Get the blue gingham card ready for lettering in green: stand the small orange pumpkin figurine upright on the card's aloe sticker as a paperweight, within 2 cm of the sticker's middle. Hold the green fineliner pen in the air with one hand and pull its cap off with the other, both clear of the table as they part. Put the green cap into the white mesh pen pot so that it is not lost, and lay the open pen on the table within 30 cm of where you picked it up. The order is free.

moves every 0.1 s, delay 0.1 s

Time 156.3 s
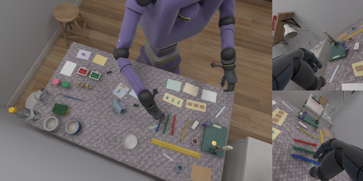C570 R529726294500600500568500427022t517521606i526559606m507559606e477682375 L632713334509594467476534591022t516479605i526442606m507442606e646693440

hold
R500498501
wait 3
R500497502
hold
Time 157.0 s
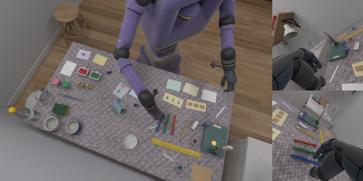C570 R529726294500600500568500427022t517521606i526559606m507559606e477682375 L632713334509594467476534591022t516479605i526442606m507442606e646693440

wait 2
L501498501
R501498501
Re500502497 Le502502497
R500497501e498505497 Le503506497
Re498507497 Le503508496
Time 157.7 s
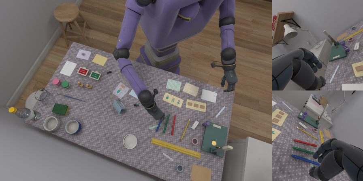C570 R529726294500600500568500426022t517521606i526559606m507559606e477683375 L632713334509594467476534591022t516479605i526442606m507442606e647694440

Re498508497 Le503508496
Re498509496 L501497502e503510495
Re497510496 Le503512494
Re497512495 Le503513493
